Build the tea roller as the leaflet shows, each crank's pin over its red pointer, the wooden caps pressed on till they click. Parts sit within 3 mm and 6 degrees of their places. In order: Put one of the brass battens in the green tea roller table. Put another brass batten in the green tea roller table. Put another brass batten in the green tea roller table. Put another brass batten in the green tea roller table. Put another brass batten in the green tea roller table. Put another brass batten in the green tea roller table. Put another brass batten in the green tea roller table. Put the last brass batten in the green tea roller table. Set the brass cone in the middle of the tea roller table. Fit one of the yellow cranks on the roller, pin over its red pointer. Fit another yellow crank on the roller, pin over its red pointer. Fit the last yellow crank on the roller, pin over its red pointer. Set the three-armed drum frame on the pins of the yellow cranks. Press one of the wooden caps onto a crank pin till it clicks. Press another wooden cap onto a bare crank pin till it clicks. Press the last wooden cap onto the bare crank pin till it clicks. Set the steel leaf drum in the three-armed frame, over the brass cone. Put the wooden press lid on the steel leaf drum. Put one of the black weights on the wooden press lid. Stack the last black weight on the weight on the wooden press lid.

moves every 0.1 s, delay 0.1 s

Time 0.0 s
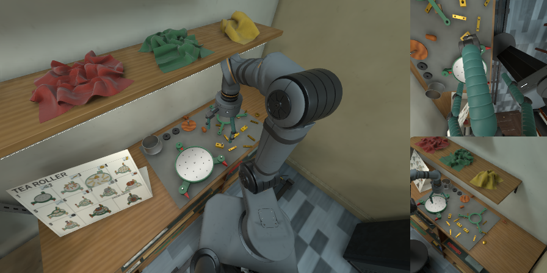C554 R523629354500600500599500483128e542540301

hold
R500502500
R500508500e500508500
R500516500e500517500
R500523500e500522500
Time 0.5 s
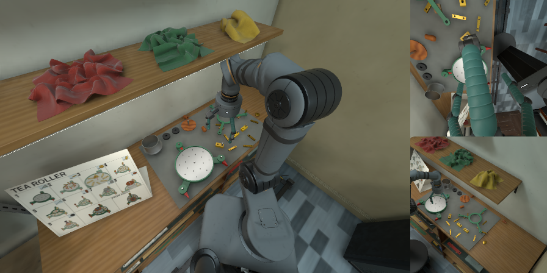C554 R523630354500600500599500483128e542539301

R500527500e500522501
R500525500e500521501
R500521500e500521500
R500520500e500521499
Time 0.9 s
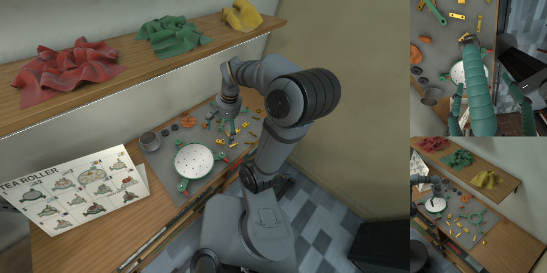C554 R523631354500600500599500483128e542539301

R500520500e500521500
R500520500e500520500
R500520500e500520500
R500517500e500520499
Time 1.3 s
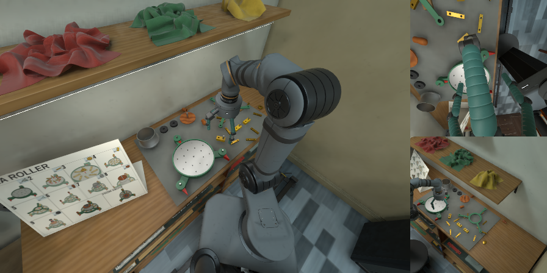C554 R523631354500600500599500483128e542539301

R500510500e501517498
hold
hold
R500500500
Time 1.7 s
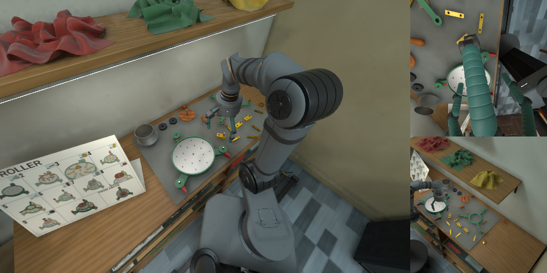C554 R523629354500600500599500483128e543540300

hold
hold
B501499502
B503497510
B507495520
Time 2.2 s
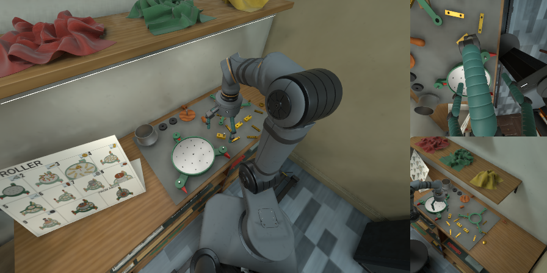C554 R523629354500600500599500483128e543540301

B510492531
B513488541
B516485551
B519482558
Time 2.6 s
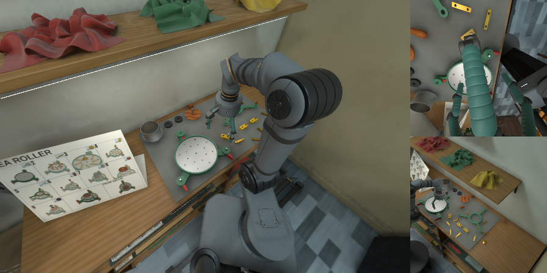C554 R523629354501600500599500483128e543540301

B520479565
B521476570
B521474574
B520471577
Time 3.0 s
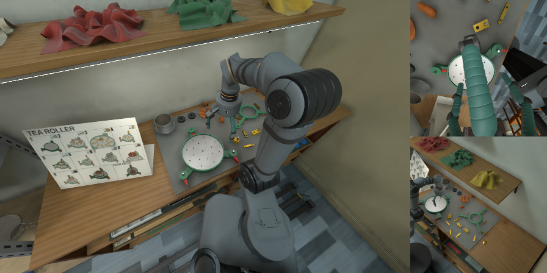C554 R523629354501600500599499483128e542540301

B519468580
B517468579
B515468578
B511469573
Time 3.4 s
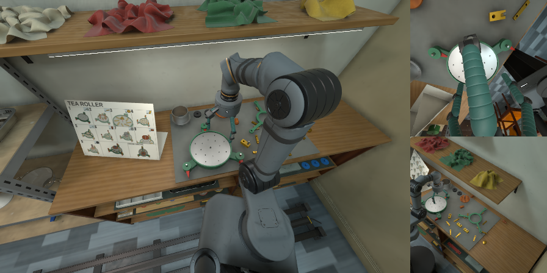C554 R523629354501600500599499483128e542540301

B509470569
B508472564
B505476556
B503480548
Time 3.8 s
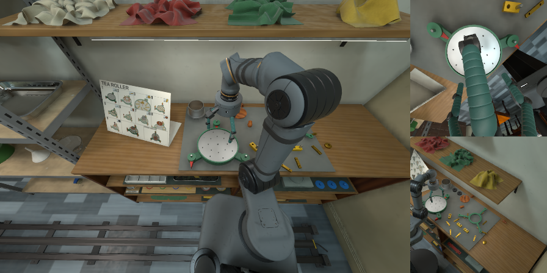C554 R523629354501600500599499483128e542540301

B502484539
B500488529
B500492519
hold
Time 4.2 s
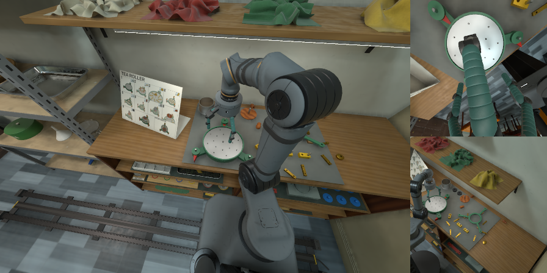C554 R523629354501600500599499483128e542540301

hold
hold
hold
hold
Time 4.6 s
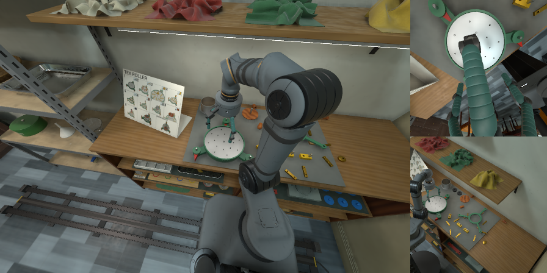C554 R523629354500600500599500483128e543540301

hold
hold
hold
R507502499500498500460
R516504499500495500460
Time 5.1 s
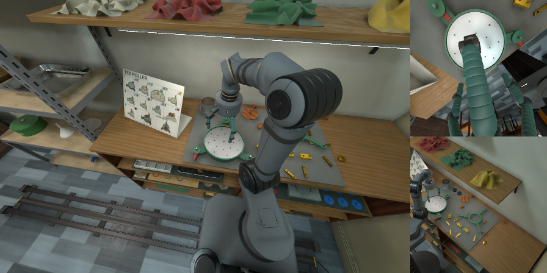C554 R523629354500600500599500483128e543540301

R526506499500491500460
R533507498500488500460
R540509497500486500460
R546511497500485500460
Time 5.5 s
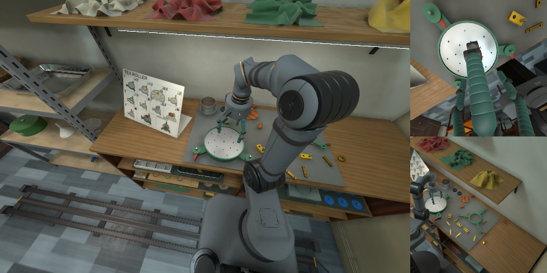C554 R535632354500600500600500498101e548540299

R548511497500484500460
R548511496500484500460
R548511496500484500460
R548511496500484499461
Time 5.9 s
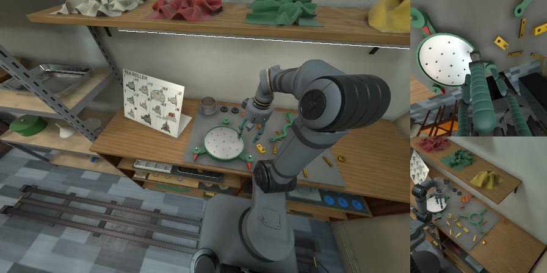C554 R556637352500600500598500522065e558540298

R548511497500484499500
R548511497500484499500
R548511497500484499500
R547511497500484500500
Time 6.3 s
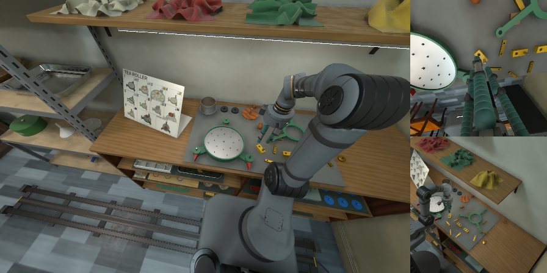C554 R577642350500600500589500545031e567540299

R539510497500486500500
R530510498501490499500
R517511499501494499500
R507512500500497499500
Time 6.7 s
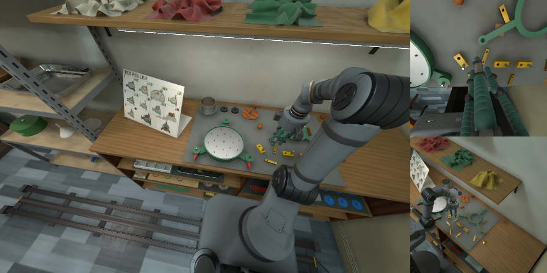C554 R593647349499600500580500561031e577541301

R502509500
R500505500
hold
hold
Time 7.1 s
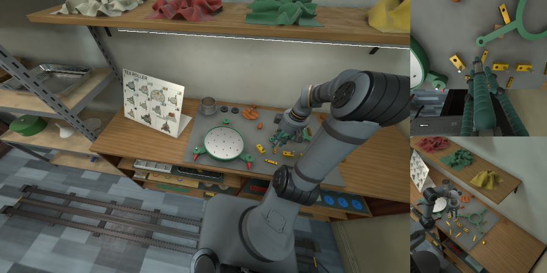C554 R594650349500600500579500562031e578542304

hold
R504505501
R508511502
R508519502
R506525502
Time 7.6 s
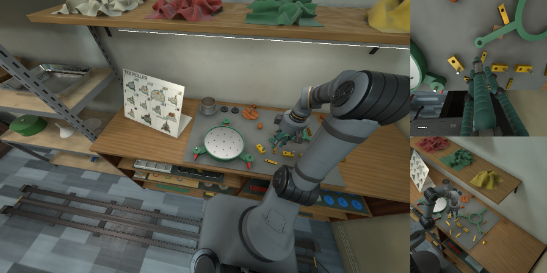C554 R596652350500600500579500562031e580543305

R503523501
R501516500
R500509499
R500504500
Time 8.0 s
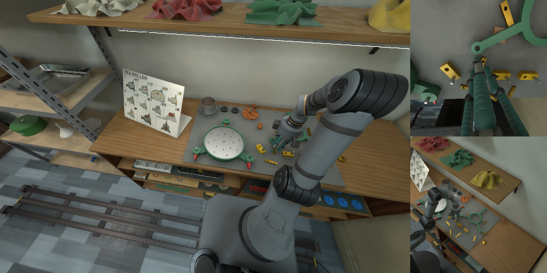C554 R597662350500600500579500562031e582545312

hold
hold
R499500500500500499478
hold
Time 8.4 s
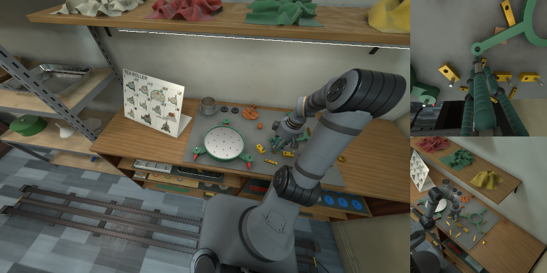C554 R597663350500600500579500562031e583546312

R500500500500500500500
hold
hold
hold
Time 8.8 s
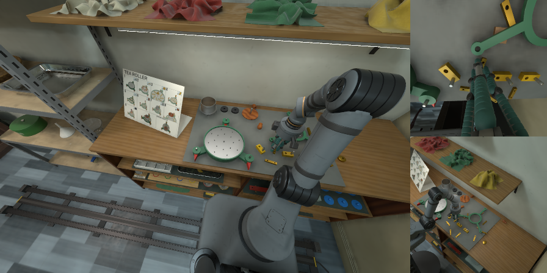C554 R597663350500600500579500562020e582546312

hold
hold
hold
hold
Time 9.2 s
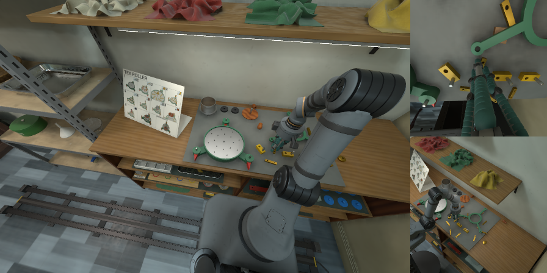C554 R597663350500600500579500562019e582546312

R500491500
R499482500
R494472499
R486467499
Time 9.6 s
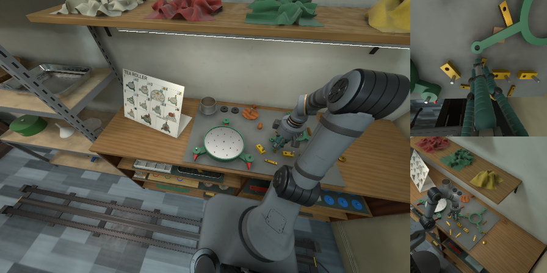C554 R597659350500600500579500562019e581544309

R470473498
R455484497499499500500
R446493497
R444498497
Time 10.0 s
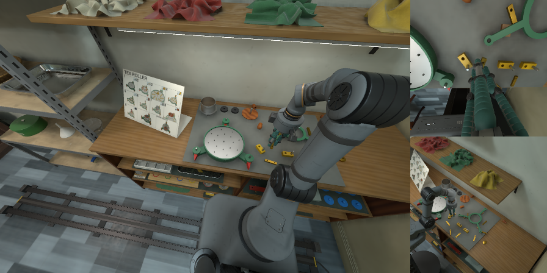C554 R585648349501600500578499562019e573541301

R445500497500499501500
R445500496
R445499496500499501500
R445499497
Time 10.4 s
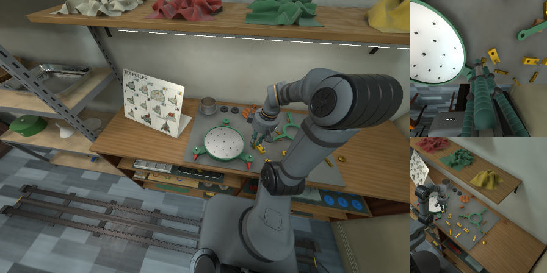C554 R561647348501600500578499563019e562540299

R445500497499499501500
R445500497
R445499497500499501500
R447499497
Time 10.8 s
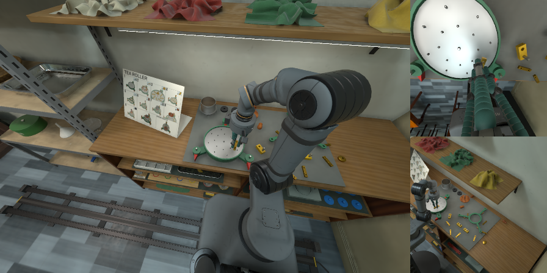C554 R536647346501600500577499564019e551540300

R454500497500499500500
R464502498
R479507499
R491510500
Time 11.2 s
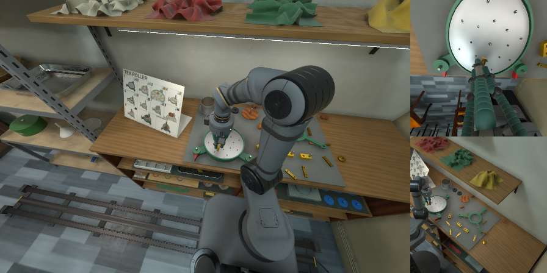C554 R517647345502600500576499565019e541540303

R498509500
R500505500
R500502500
hold
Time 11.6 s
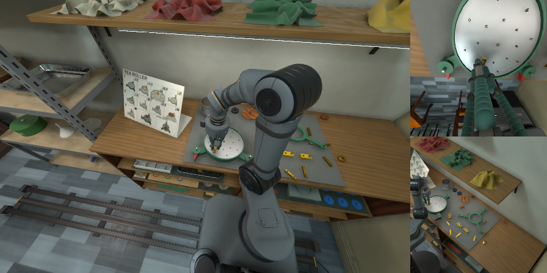C554 R514651345501600500576499565019e538541305

hold
R500501500
R500502501500499501500
R501504502
R501504503
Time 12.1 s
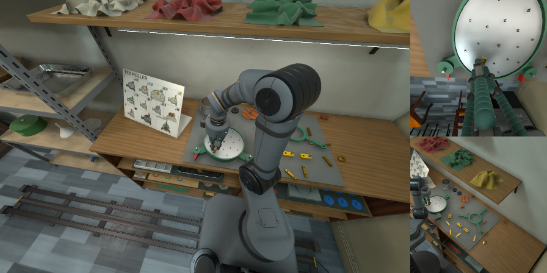C554 R514652345500600500576500565019e538541306

R500504503
R500504501
R500504500
R500505500
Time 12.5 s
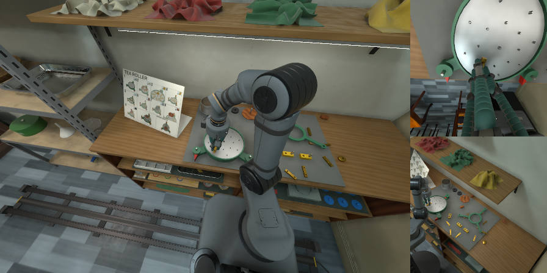C554 R514654346500600500576500565019e537541308

R500504500
R500502500
R500501500
hold
hold
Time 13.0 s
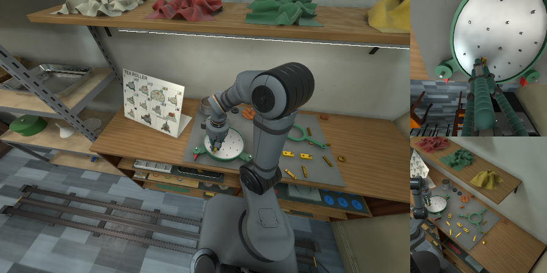C554 R514655346500600500576500565019e537542309

R500501500500499500510
R500501500500499500508
R500500500500500500500
hold
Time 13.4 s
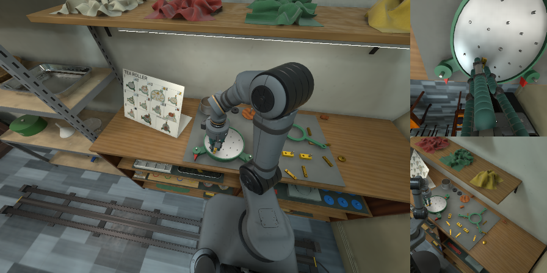C554 R514655346500600500575500566028e537542309

hold
hold
R500492500
R501484499500501500500
R507479498500504500500
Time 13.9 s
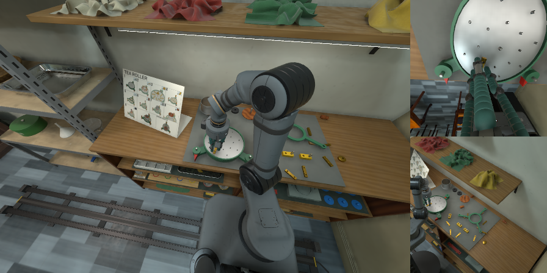C554 R514654346500600500575500566027e537541308

R515481497500509500503
R523488496500514500500
R528497494500517500500
R530501494499519500500
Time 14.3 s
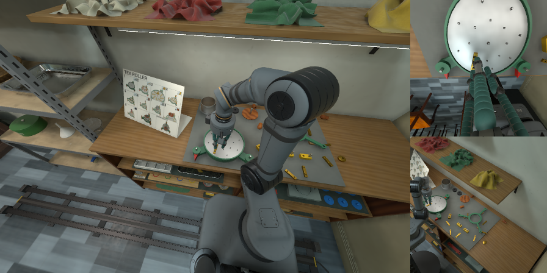C554 R520646345500600501583500556031e543540301

R530501494499520500500
R530501494500519499500
R531501494500518499500
R530500494500519500500
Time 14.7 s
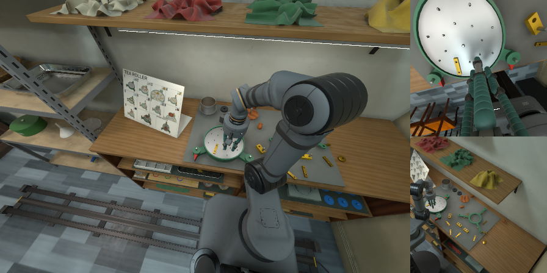C554 R533647342500600501596500530030e550540296

R530500494500519500500
R530501493499518499500
R531501494499519499500
R530501494500519499500
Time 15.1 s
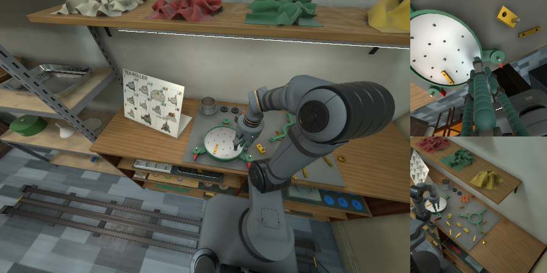C554 R546647340500600500600500502030e555539291

R530500494500519499500
R530500494500519500500
R531501494500519500500
R531501494500518499500
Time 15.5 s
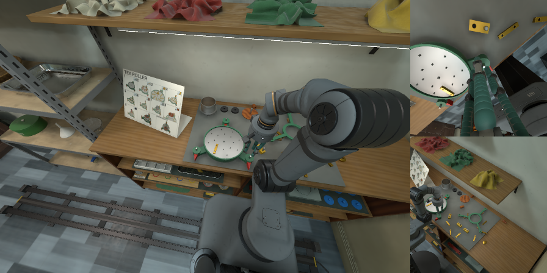C554 R560647337499600500596501473030e558540288

R530500494500518499500
R530500494500519499500
R531501494500519499500
R531501495500519499500
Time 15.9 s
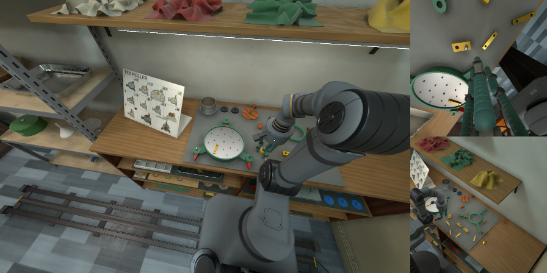C554 R573647334500600501585501447030e562540287

R529501495500518500500
R524507495499515500500
R518514496499511499500
R510517498500506499500
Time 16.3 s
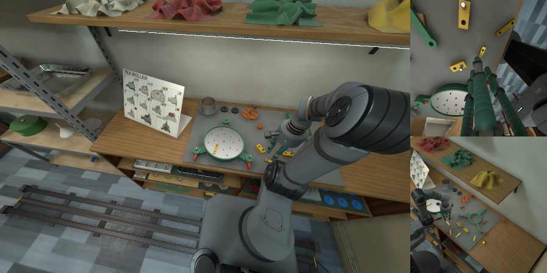C554 R585649332499600500568501426030e566539289

R503515499
R501510500
R500506500
hold
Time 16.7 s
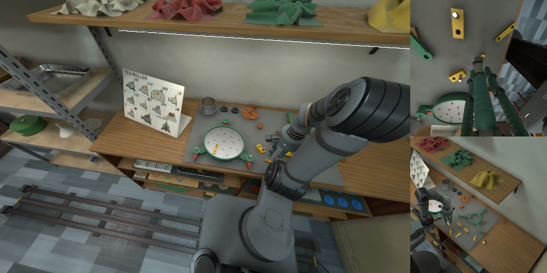C554 R588655331500600500564500423030e569540294

hold
hold
R500504501500501500500e513501499
R500509501e522501499
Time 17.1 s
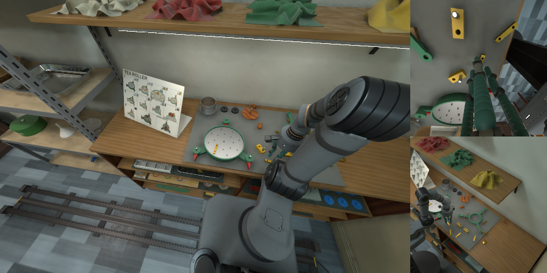C554 R588656331500600500564500423030e569540294

R500511499500500500500e522502501
R499512499e518502504
R499511500e514503506
R500508500e509502504
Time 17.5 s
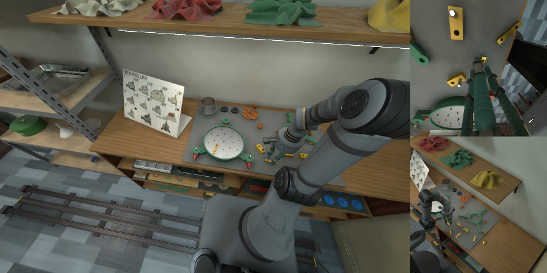C554 R588660331501600500563499423030e577540295

R500504500e505501501
hold
hold
hold
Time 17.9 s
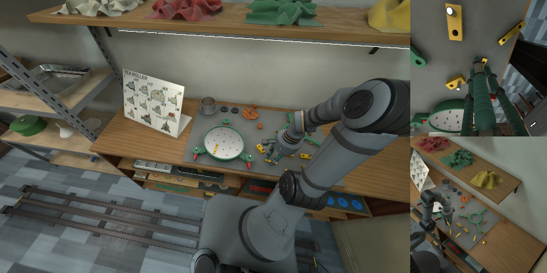C554 R587662331500600500563500423030e579541297

R500501500500500500479
hold
R500500500
hold
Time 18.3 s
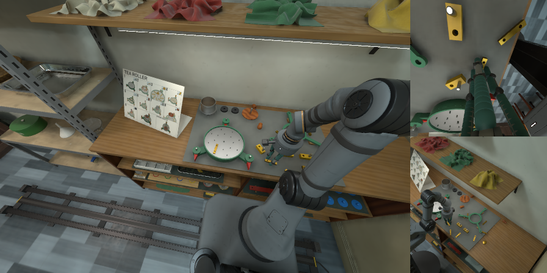C554 R587663331500600500563500423022e580541297

hold
hold
hold
hold
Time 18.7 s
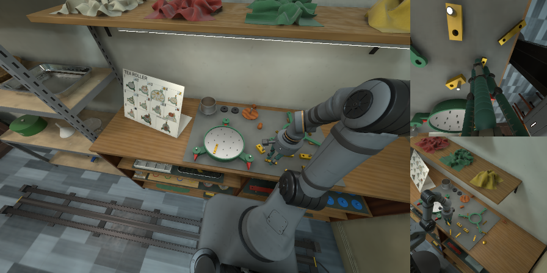C554 R588663331500600500563500423020e580541297

hold
hold
R500493500
R499484500e501498483
R496474501e502497475
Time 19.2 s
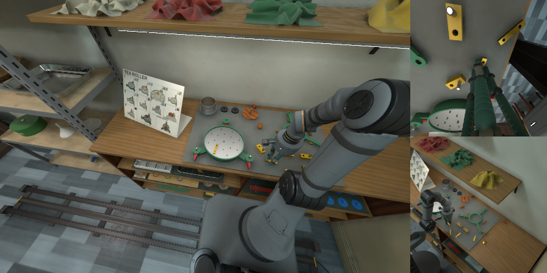C554 R587661331500600500563500423019e579541295

R492470502e499497475
R478473507
R464480512
R456490515499499500500
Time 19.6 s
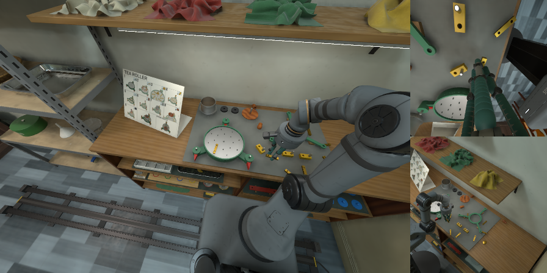C554 R583650333500600501563500423019e578540286

R454498515
R454500515500499501500
R453499514
R453499514
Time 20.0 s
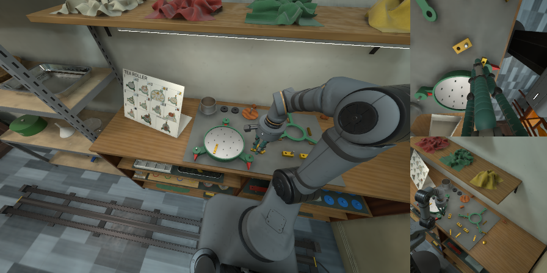C554 R564647339501600500564499423019e570540291

R455500515
R463501513500499501500
R471503510
R482507505
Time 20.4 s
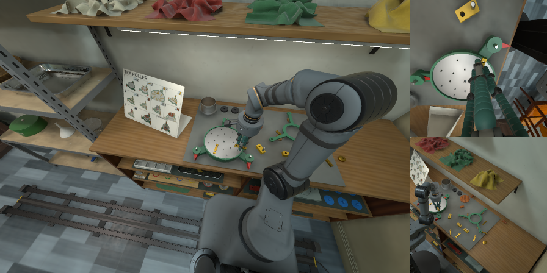C554 R545647345501600499565499424019e561540300

R492510502
R498508501
R500505500
hold
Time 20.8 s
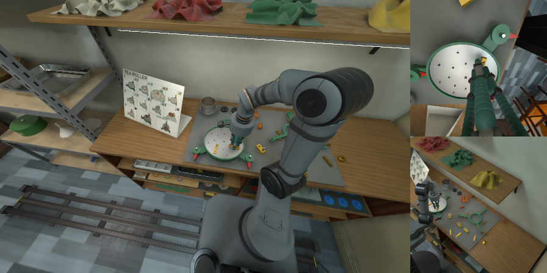C554 R539651347500600500565500424019e558541304

hold
hold
R501501500
R501503501501499499500
R501505501
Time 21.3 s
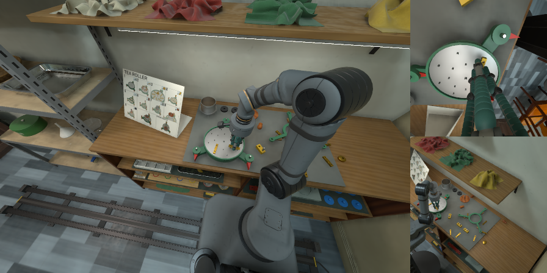C554 R540651347500600500565500424019e558541304

R500505500
R500505500
R500504500
R500504500
